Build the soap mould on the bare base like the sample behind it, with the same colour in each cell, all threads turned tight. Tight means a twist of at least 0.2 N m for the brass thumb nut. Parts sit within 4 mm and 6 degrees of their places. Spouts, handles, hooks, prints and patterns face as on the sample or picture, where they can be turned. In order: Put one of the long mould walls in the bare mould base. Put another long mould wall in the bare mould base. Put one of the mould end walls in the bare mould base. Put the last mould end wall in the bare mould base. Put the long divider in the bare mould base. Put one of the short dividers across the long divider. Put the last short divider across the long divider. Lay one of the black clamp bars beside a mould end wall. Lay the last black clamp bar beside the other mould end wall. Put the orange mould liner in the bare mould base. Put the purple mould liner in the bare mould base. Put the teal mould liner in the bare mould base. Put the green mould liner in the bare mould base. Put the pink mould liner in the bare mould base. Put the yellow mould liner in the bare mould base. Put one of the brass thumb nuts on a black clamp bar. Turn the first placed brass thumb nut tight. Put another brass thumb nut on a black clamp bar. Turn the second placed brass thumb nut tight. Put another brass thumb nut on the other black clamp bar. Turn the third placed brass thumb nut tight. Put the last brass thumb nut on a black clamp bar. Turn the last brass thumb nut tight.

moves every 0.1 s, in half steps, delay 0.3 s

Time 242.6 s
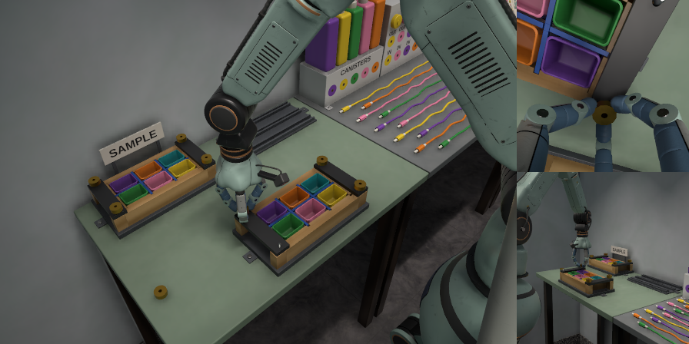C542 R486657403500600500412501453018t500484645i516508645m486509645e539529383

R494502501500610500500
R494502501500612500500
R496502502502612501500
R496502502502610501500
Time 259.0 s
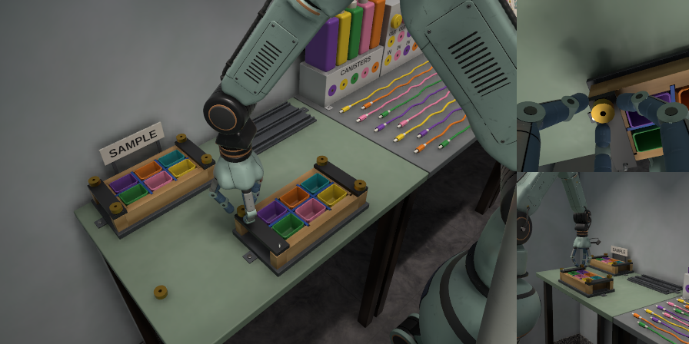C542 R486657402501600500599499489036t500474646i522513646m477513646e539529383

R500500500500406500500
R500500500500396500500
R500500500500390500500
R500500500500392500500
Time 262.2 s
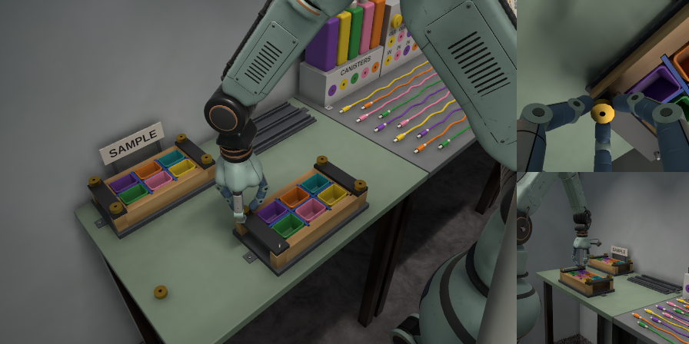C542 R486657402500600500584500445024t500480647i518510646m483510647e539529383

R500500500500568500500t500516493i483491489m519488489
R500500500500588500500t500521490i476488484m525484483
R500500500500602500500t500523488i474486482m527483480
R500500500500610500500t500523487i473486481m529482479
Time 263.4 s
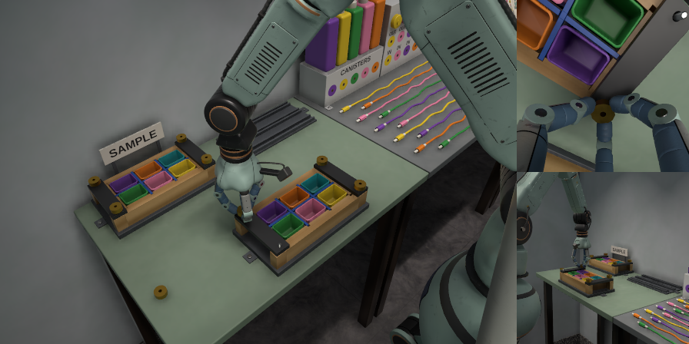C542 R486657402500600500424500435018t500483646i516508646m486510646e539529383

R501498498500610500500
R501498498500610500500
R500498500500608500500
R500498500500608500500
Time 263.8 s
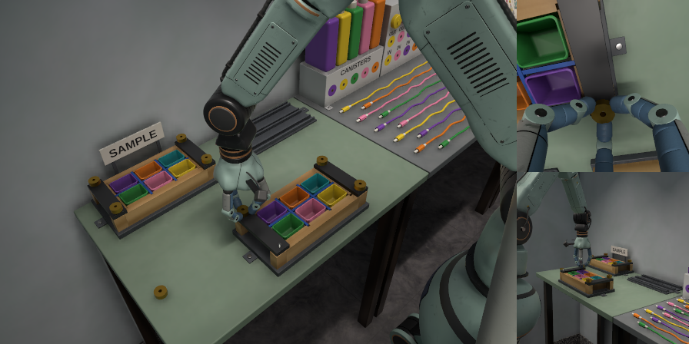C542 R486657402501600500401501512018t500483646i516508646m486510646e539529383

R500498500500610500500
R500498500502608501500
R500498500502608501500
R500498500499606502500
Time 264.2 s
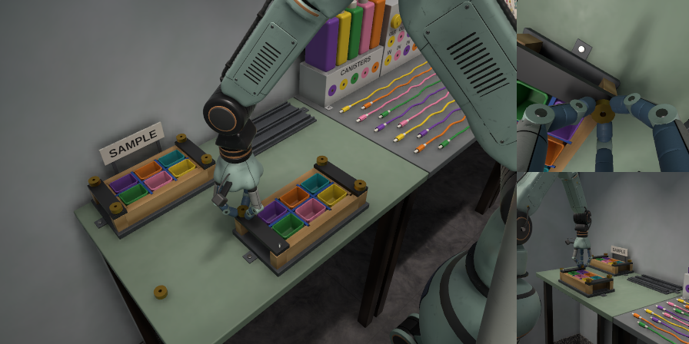C542 R486657402501600500441501581018t500483646i516508646m486510646e539529383

R500498500500606500500t500529481i465483472m534477469
R500498500500608500500
R500498500502608501500
R500496500502610501500
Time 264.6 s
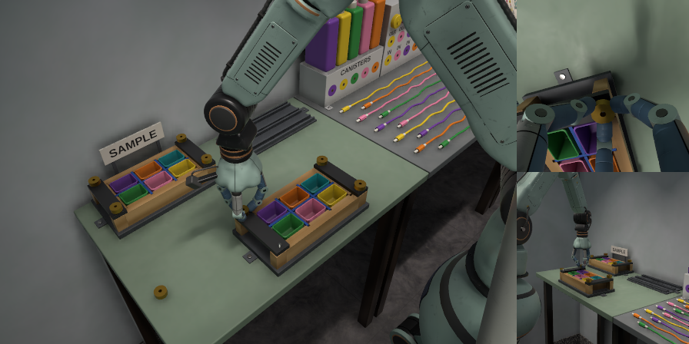C542 R486657402500600499520500598018t500483646i516508646m486510646e539529383

R500496500500608500500
R500498500500608500500
R500498500500596500500t500517492i479489488m522486486
R500496500500572500500t500502499i498499499m503498499
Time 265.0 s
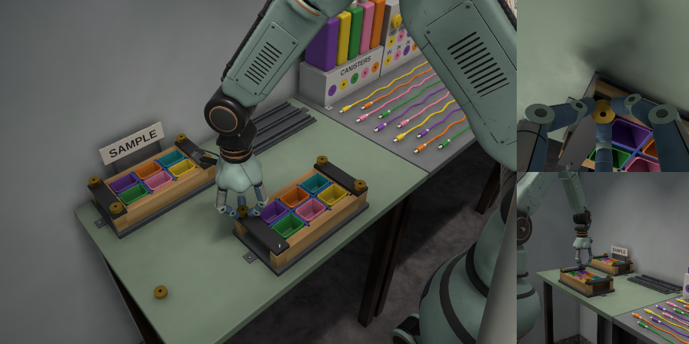C542 R486657402500600500585500552018t500483645i515509646m486510646e539529383

R500498500500546500500t500498500i501501500m499501500
Rt500496500i503502500m497501500
R501498498500504500500t500494499i505503499m493503499
Rt500493500i505504500m492502499
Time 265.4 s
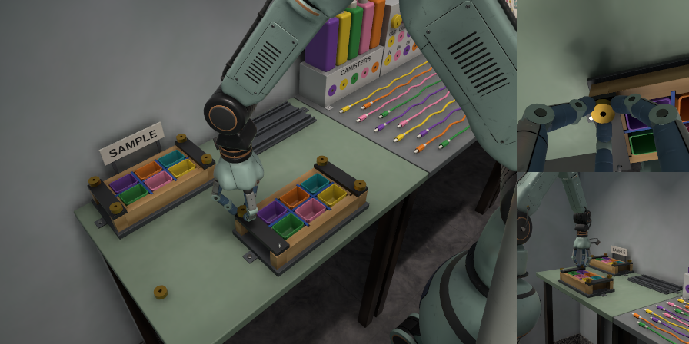C542 R486657402500600500600500492021t500482646i517509646m485511647e539529383

R500500500t500496501i504503501m495502500
R500500500500492500500t500495501i505503501m495502501
R502500501500478500500
R502500501501456498500
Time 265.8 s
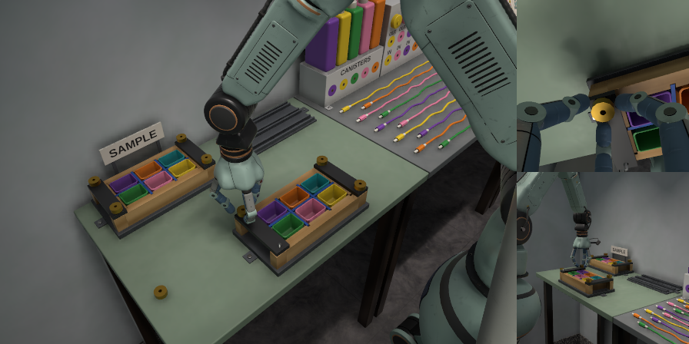C542 R486657402500600500599500487034t500475646i522513646m478513646e539529383

R500500500500426500500m499500500
R498500499500406500500
R500500500500398500500
R500500500500394500500
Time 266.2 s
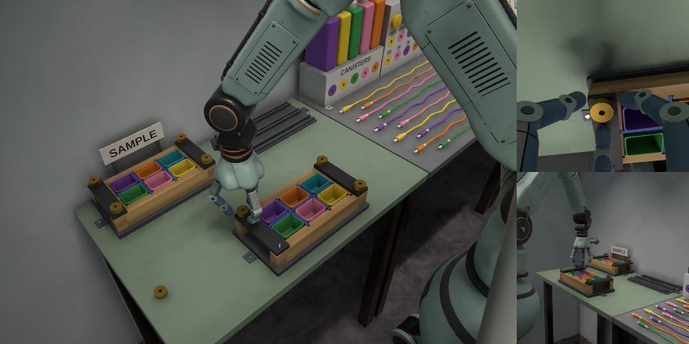C542 R486657402501600500599499513042t500471647i525515647m475515647e539529383

R500500500500392500500
R500500500500392500500
R500500500498394499500
R500500500498394499500
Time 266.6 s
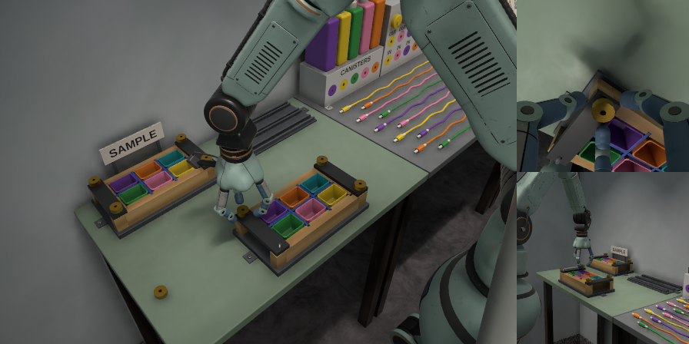C542 R486657402500600500561499579043t500471647i526515647m475515647e539529383

R500500500500394500500
R500500500500392500500
R500500500500394500500
R500500500500394500500
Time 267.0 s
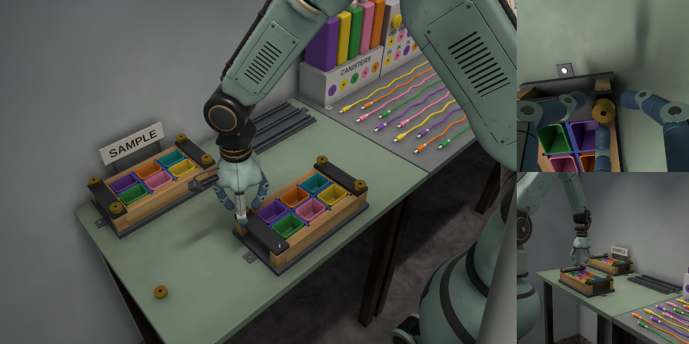C542 R486657402501600500485500599043t500471647i526515647m475515647e539529383

R500500500498394499500
R500500500498392499500
R500500500500392500500
R500500500500394500500t500505500i495497500m505497500
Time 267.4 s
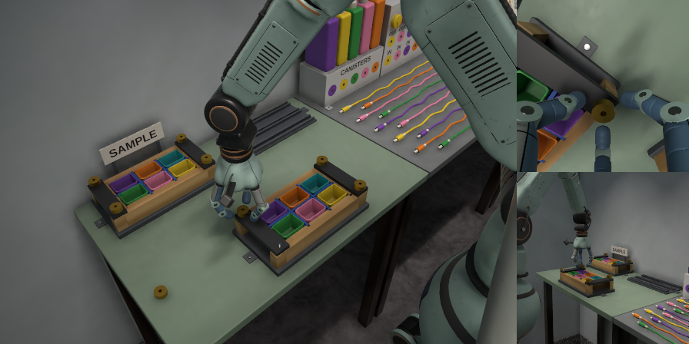C542 R486657402500600500418500557043t500471647i526515647m475515647e539529383

R500500500500396500500
R500500500500394500500t500505500i495497500m505497500
R500500500500392500500t500505500i495497500m505497500
R500500500500398500500t500505500i495497500m505497500
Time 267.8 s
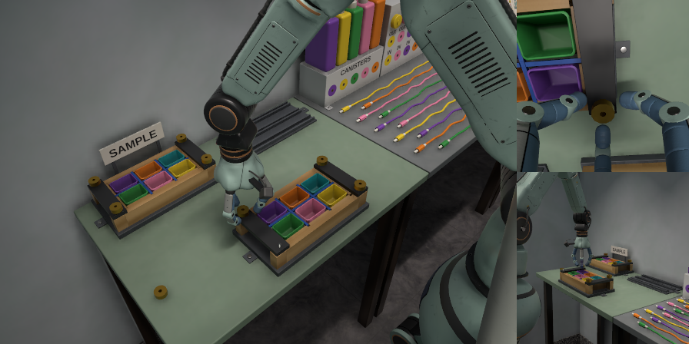C542 R486657402501600500402501479038t500473647i524514647m477513647e539529383

R500500500500412500500t500505500i495497500m505497500
R500500500500434500500t500505500i495497500m505497500
R500500500500466500500t500501500i495497500m501500499
R500500500500496500500t500505498i493496497m508496496
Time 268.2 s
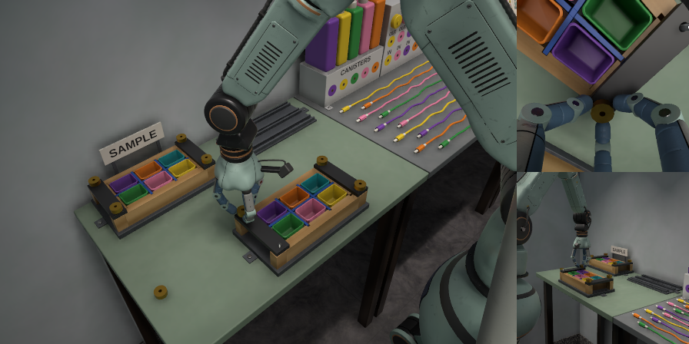C542 R486657402500600500445500417025t500479647i518510647m482510647e539529383

R500500500500510500500t500517491i479487486m523488486
R500500500500526500500t500523487i472483479m530484479
R500500500500546500500i473484480m529484480
R500498500500568500500
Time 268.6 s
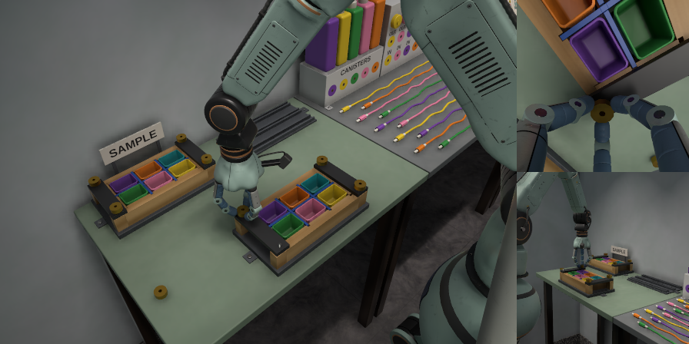C542 R486657402500600500463500407021t500481647i515509647m483509647e539529383

R500498500500590500500
R500498500500604500500t500522487i472484479m529483479
R500498500500608500500t500525485i468483475m532481475
R502498501500608500500t500528483i466481471m535480471
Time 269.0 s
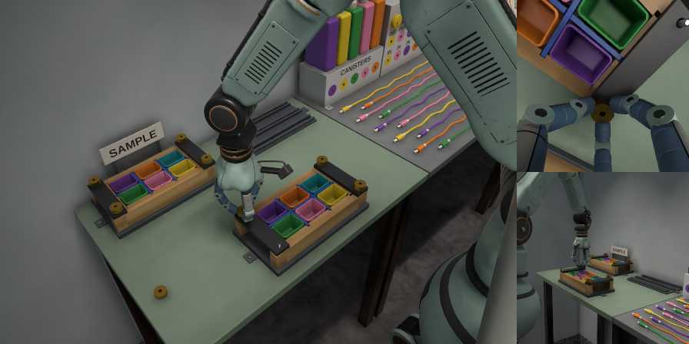C542 R486657402500600500429500430019t500482646i515508647m485509646e539529383

R502498501500608500500t500529482i465480469m536479470
R500498500500608500500
R500498500500610500500i464480469
R502498501500608500500
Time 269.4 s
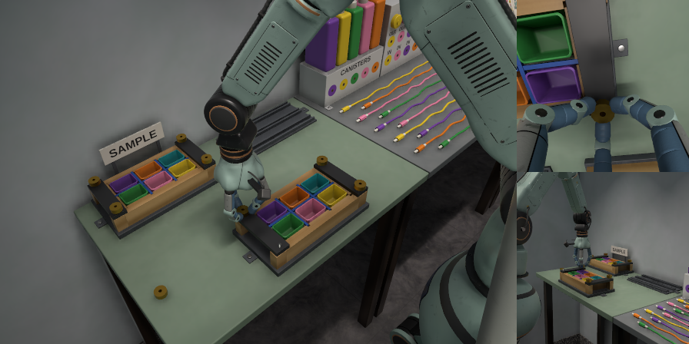C542 R486657402500600500400500504018t500483646i515508647m485509646e539529383

R503498500500610500500
R503498500500608500500
R503498500500610500500
R503498500500604500500
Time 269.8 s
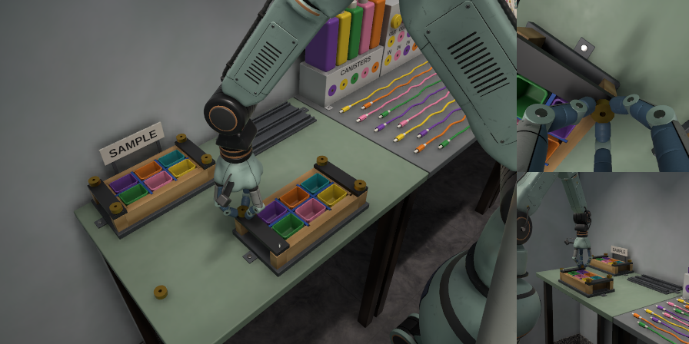C542 R486657402500600500435500576018t500483646i514508646m485509646e539529383

R503498500500592500500
R501498498500580500500
R501498498500568500500
R503498500500554500500
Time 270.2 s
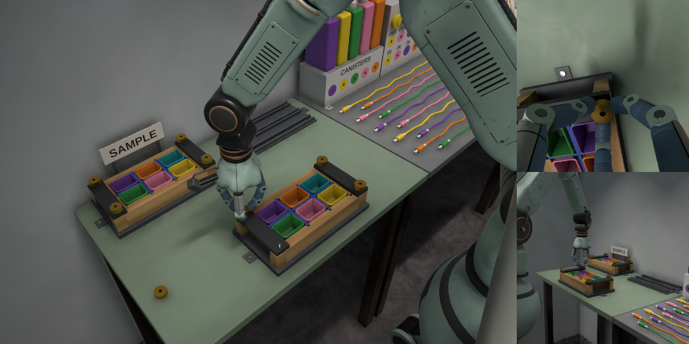C542 R486657402500600500509500600018t500483646i515508647m485509646e539529383

R501498498500544500500
R501498498500536500500
R501498498500530500500i463481468m534477470
R501498498500528500500
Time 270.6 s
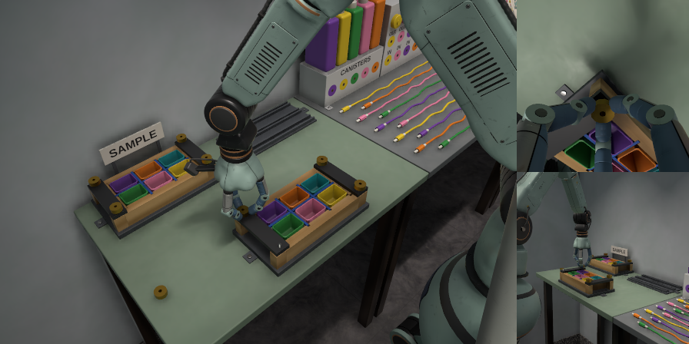C542 R486657402500600500554500584018t500483646i515508647m486509646e539529383

R501498498500528500500
R501498498500528500500
R501498498500528500500
R500498500500528500500i462483468
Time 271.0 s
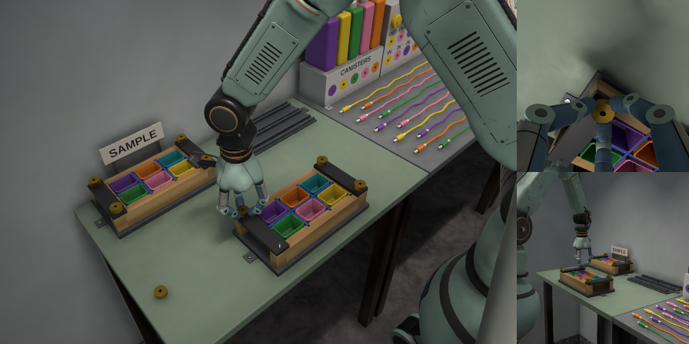C542 R486657402500600500572500569018t500483646i515507647m486509646e539529383

R500498500500526500500
R501496498500526500500m533476471
R501498498500528500500
R500498500500528500500
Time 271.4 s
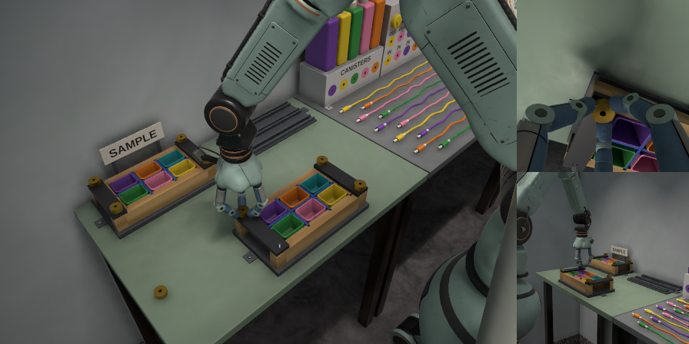C542 R486657402500600500585499552018t500483646i516507647m486510646e539529383

R500496500500528500500
R500498500500528500500
R500498500500528500500i461484468m532475471
R501496498500528500500
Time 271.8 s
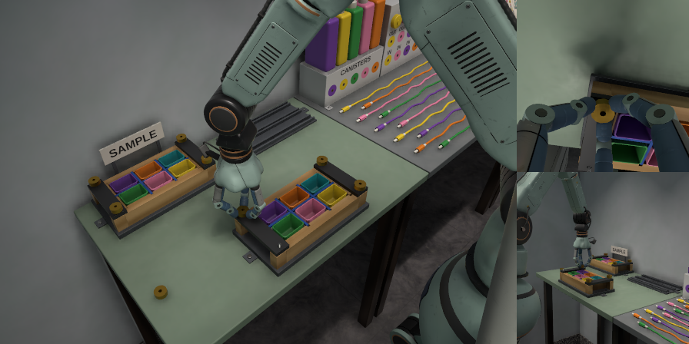C542 R486657402500600500594499534018t500483646i516507647m486510646e539529383

R501498498500528500500
R500498500500528500500
R502496501500528500500
R502498501500528500500i460485467m531473471
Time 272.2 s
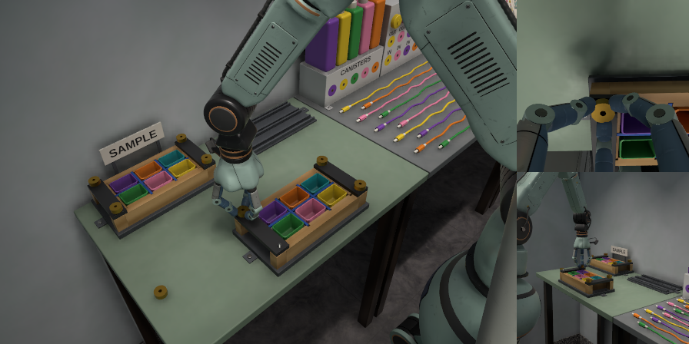C542 R486657402501600500599499514018t500483646i516507647m486510646e539529383

R500498500500524500500
R501496498500518500500
hold
Rt501529482i459487467
